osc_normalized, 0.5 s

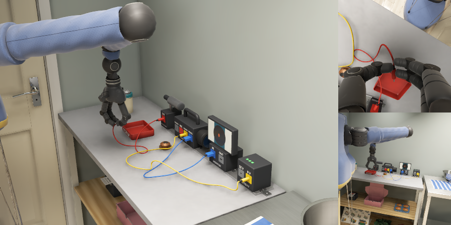R 571 -267 88, 0 1 -100, -23 97 1, 2, tips 0 -15 158, 15 6 160, -15 12 160. Camera -310 -1786 835, 56 74 -37, 79 -62 -3

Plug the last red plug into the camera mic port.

[0.185, -0.673, -0.005, -0.165, -0.138, -0.575, 1.00, 0.000, 0.000, 0.000, 0.000, 0.000, 0.000, 0.000, 0.000, 0.000]
